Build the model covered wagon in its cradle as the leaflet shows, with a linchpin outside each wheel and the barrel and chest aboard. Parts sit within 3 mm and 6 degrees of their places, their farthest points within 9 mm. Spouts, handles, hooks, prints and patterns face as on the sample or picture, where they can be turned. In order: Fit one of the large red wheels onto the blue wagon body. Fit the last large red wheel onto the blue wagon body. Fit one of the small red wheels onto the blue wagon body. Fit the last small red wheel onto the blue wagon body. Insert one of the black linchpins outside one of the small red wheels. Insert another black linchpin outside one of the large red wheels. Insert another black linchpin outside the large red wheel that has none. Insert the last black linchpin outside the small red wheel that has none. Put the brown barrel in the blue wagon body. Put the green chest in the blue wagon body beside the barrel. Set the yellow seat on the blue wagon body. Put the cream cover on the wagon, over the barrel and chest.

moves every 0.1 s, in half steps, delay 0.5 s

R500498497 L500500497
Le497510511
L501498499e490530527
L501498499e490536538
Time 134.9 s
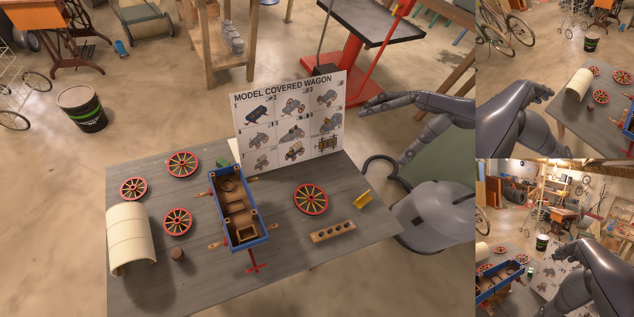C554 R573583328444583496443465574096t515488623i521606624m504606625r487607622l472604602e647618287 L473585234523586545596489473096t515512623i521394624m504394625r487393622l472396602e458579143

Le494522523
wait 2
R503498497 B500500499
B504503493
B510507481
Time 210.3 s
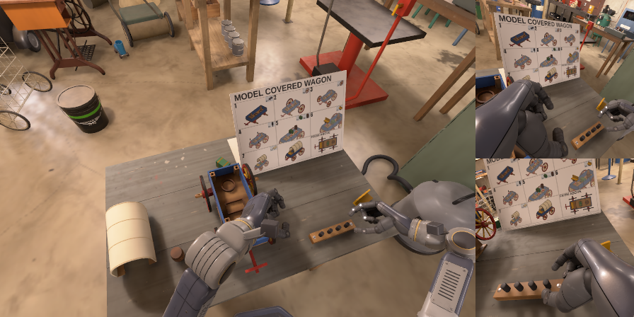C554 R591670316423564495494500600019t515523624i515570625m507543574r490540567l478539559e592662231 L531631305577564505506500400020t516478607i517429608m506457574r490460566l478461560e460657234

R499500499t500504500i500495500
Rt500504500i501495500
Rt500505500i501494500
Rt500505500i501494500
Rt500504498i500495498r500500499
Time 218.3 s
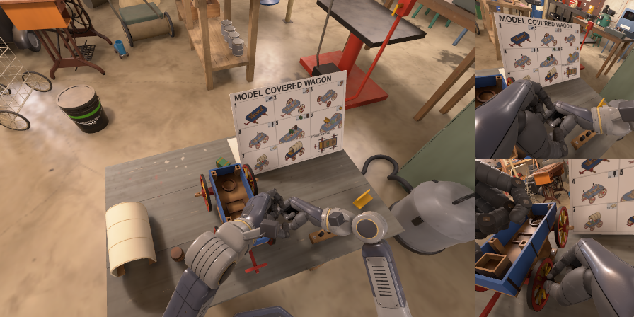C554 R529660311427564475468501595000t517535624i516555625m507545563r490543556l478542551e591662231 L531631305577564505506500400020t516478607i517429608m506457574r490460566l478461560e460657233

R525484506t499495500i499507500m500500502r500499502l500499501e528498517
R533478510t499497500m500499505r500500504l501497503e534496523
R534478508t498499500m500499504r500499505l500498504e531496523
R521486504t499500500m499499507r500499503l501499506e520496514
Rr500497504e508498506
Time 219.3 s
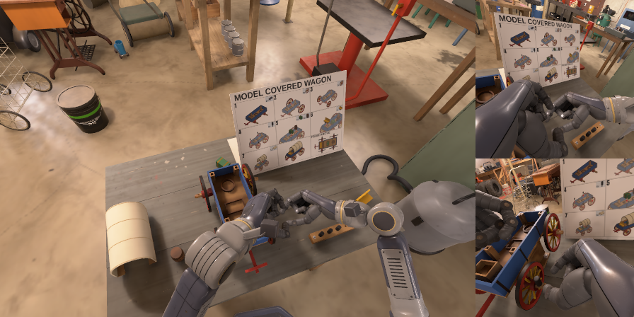C554 R537654314428564474468501595010t516529624i515565625m506543570r490542561l478540556e599661237 L531631305577564505506500400020t516478607i517429608m506457574r490460566l478461560e460657234

R578508493507484487500l501499501
R593514492508480486500
R595518493510478484500r500501500
R589522493507478484500
R569524493506482489500
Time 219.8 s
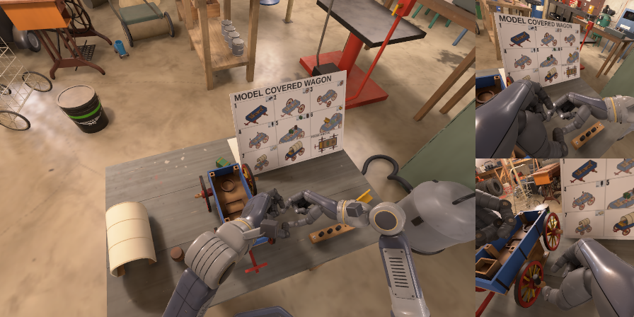C554 R541655314430566473465501594020t516522625i515572626m507543574r490540565l478540559e601661238 L531631305577564505506500400020t516478607i517429608m506457574r490460566l478461560e460657234

R548522494506486492500
R524514496
R507504499500498497500
hold
hold
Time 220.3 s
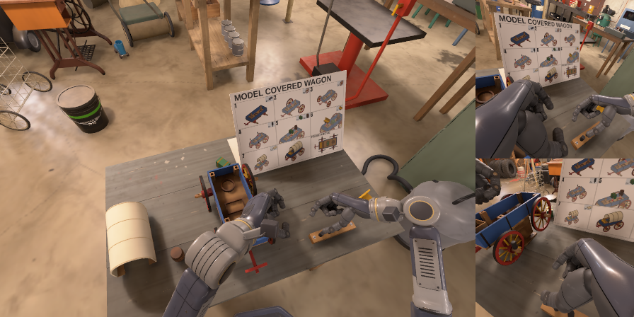C554 R566660312445577467448500586025t516519625i515575625m507543574r490540566l479539560e609658240 L531631305577564505506500400020t516478607i517429608m506457574r490460566l478461560e460657234

hold
hold
R492514494t500506500i500495500
R484528490
R483532489t500506500i500495500e473510479
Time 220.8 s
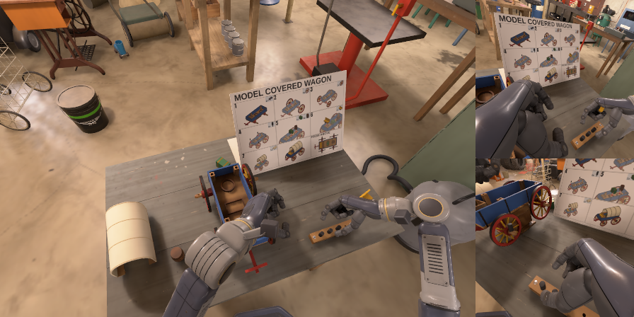C554 R571663312449579465444500583025t516519625i515575625m507543574r490540566l479539560e611658240 L531631305577564505506500400020t516478607i517429608m506457574r490460566l478461560e460657234

R486530489t500506500i500495500e475508480
R490524490t499506500i500495500e476506484
R492516492t499505500i500494500e482504490
R496508496t499506500i500494500e492502494
Rt500506500i500494500e499502499
Rt500506500i500494500
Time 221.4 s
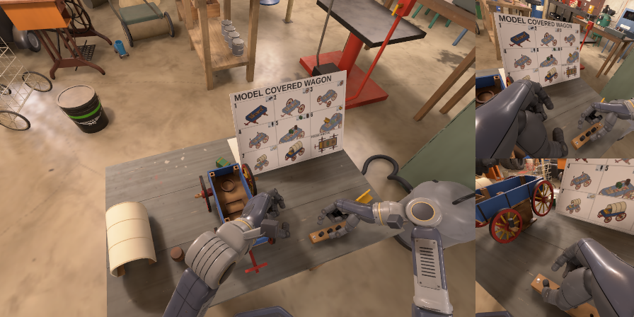C554 R568669310449579465444500583016t516526625i515569626m507543574r490540566l479539560e605660236 L531631305577564505506500400020t516478607i517429608m506457574r490460566l478461560e460657234

Rt500506500i501494500
Rt501506498i501495498
R499500499t502515494i503486494m500500498r500500498l500501498
Rt503524489i504478490m500500497r500500497l501500497
Rt503527488i504476489m500500497r500500497l501500497
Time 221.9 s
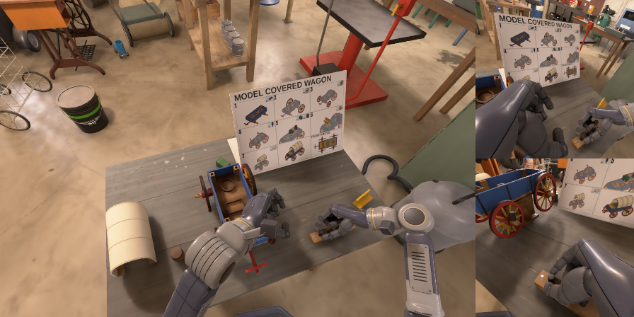C554 R566672309449579465444500583002t515535625i515560626m507543574r490540566l479539560e602661235 L531631305577564505506500400020t516478607i517429608m506457574r490460566l478461560e460657234

Rm500500497r500500497l501500497
Rm500500497r500500497
Rt503525489m500500497r500500497l500500498
Rm500500497r500500497l500500498
hold
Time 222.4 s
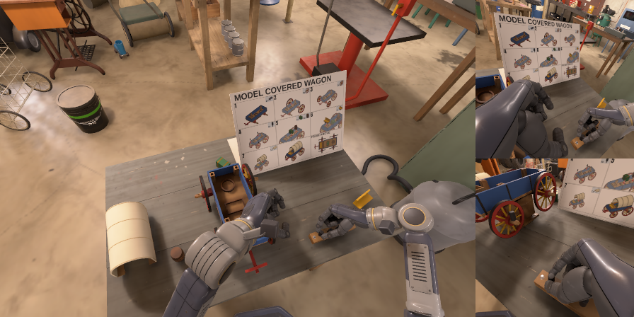C554 R566672309449579465444500583000t515537624i517558625m507543571r490540564l479539558e602661235 L531631305577564505506500400020t516478607i517429608m506457574r490460566l478461560e460657234

Rm500500497r500501498l500501498
hold
R500490500
R500482500m500501498r499501498l500501499
R500478497
R497474497
R490466507r500502499l500501499
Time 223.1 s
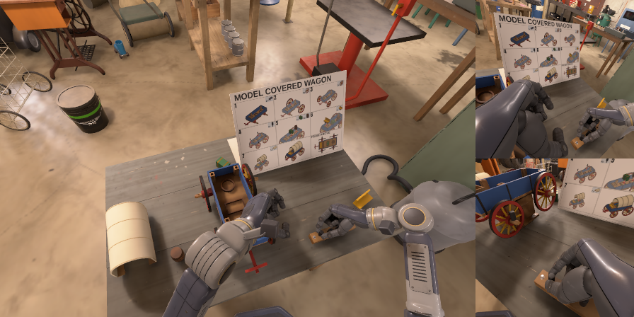C554 R566672309449579465444501583000t515537624i517558625m507544565r490540558l479540553e602661235 L531631305577564505506500400020t516478607i517429608m506457574r490460566l478461560e460657234

R479458518501500501500
R456458535503500503500
R438464554e547474564
R428468561504500501500e540470576
R424472562t505525489e521470581
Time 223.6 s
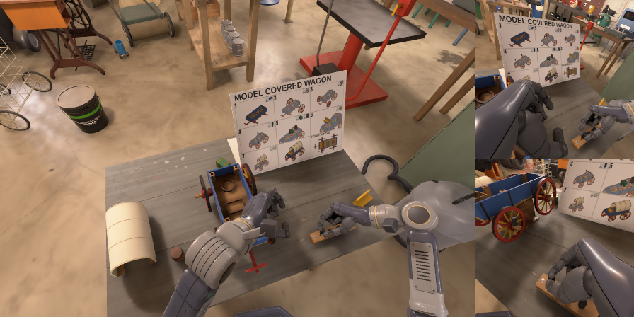C554 R566667309449579465444500583000t514537624i517558625m507545563r490542556l478541552e606660238 L531631305577564505506500400020t516478607i517429608m506457574r490460566l478461560e460657234

R422474564503502503500e507468581
R422476564504502504500e496466581
R422480561
R422482561504502501500
R422484558504502501500
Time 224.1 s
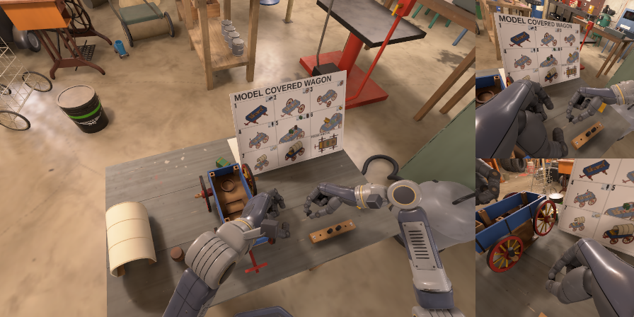C554 R551657323449579467444498583000t514537624i517558625m507545563r490543556l478542551e616652256 L531631305577564505506500400020t516478607i517429608m506457574r490460566l478461560e460657234

R425488552503502503500t506525489
R435494537503502503500
R453500521
R476502510
hold
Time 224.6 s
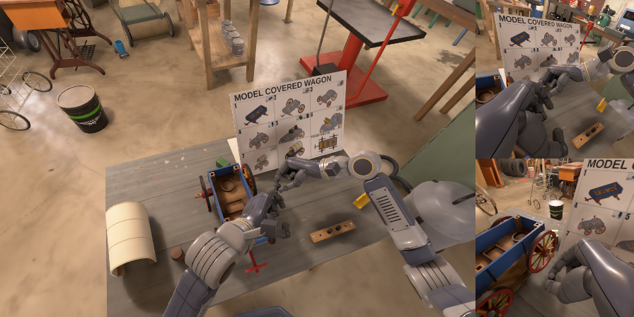C554 R530651340447579469444495583000t514537624i517558625m507545563r490543556l478542551e612642278 L531631305577564505506500400020t516478607i517429608m506457574r490460566l478461560e460657234

hold
hold
R500500497
hold
R500500497
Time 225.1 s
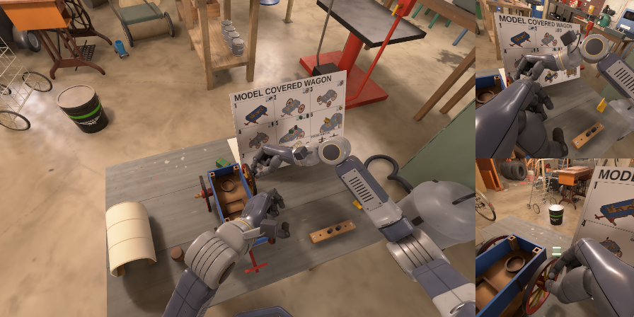C554 R516650348446579470444493583000t515537624i517558625m507545563r490543556l478542551e606639285 L531631305577564505506500400020t516478607i517429608m506457574r490460566l478461560e460657234

R500504497
R500506497
hold
hold
hold
hold
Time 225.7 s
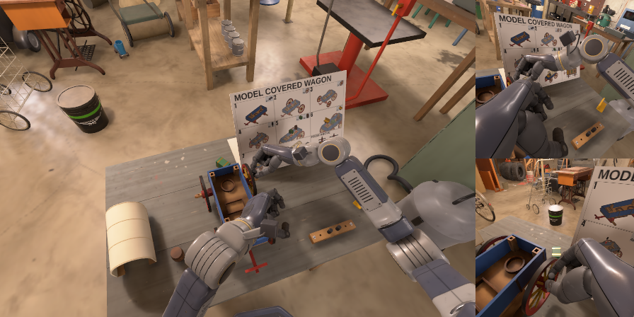C554 R516650348446579470445493583000t515537624i517558625m507545563r490543556l478542551e606639285 L531631305577564505506500400020t516478607i517429608m506457574r490460566l478461560e460657234

R501500499
R500504500
R500508500t506525489
R500508497
hold
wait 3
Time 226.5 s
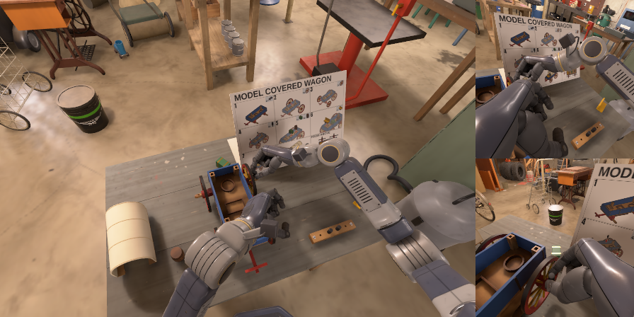C554 R517652348446579470445493583000t515537624i517558625m507545563r490543556l478542551e605640284 L531631305577564505506500400020t516478607i517429608m506457574r490460566l478461560e460657234

R500504497
R500508497
R500510497
R499512499
R499512499e503500500
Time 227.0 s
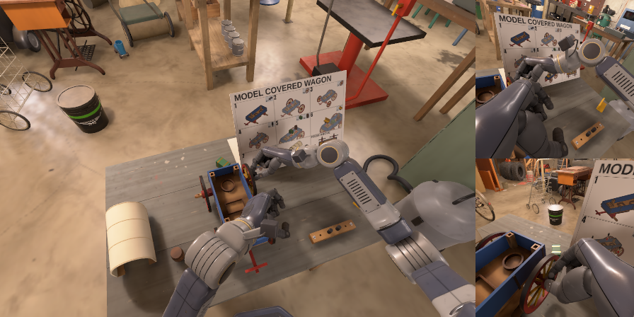C554 R517653348446579470445493583000t517537624i517558625m507545563r490543556l478542551e605640284 L531631305577564505506500400020t516478607i517429608m506457574r490460566l478461560e460657234

R500512497
R500514497
hold
hold
hold
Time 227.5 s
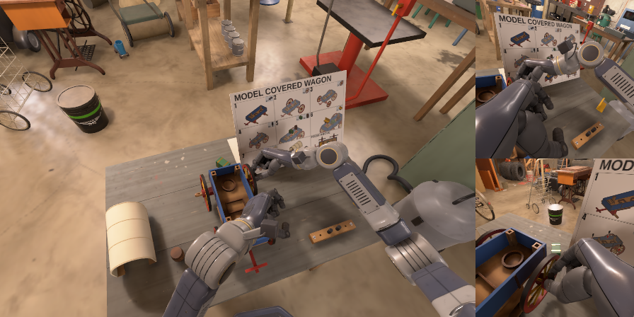C554 R517655348446579470445493583000t518537624i517558625m507545563r490543556l478542551e606641283 L531631305577564505506500400020t516478607i517429608m506457574r490460566l478461560e460657234

R500498500t501513496i501488496
R501494501t499500500i500499500
R501494501t500499500i500501500
R501494501t500498500i500503500
R511486506t501498499i500504499
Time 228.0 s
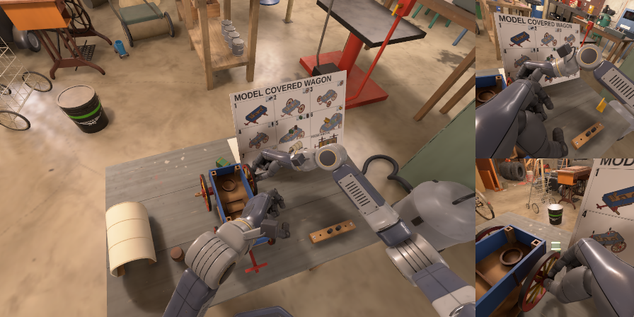C554 R517656348446579471445493583000t519537624i517558625m507545563r490543556l478542551e606641283 L531631305577564505506500400020t516478607i517429608m506457574r490460566l478461560e460657234

R521478510t499495499i499505500m500500502r500499502l500499501
R527474513t498495500i499503500m500499507r500496503l501497503
R528474511t497496500i499502500m500498507r500499505l500499504
R518482507m499500505r500499504l500499503
Rm499501504r500501505l500501504
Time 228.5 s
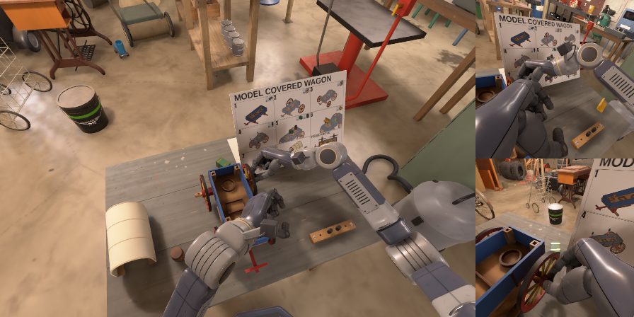C554 R517655349446579470444493583004t518534625i517560625m507545563r490543556l478542551e606640284 L531631305577564505506500400020t516478607i517429608m506457574r490460566l478461560e460657234

Rl501499504
Rr500500503l501499504
R497496497t499503500i499497500m500500502r500499503
R492488494497504503500t499504500i500497500
R484478490493508504500i500496500
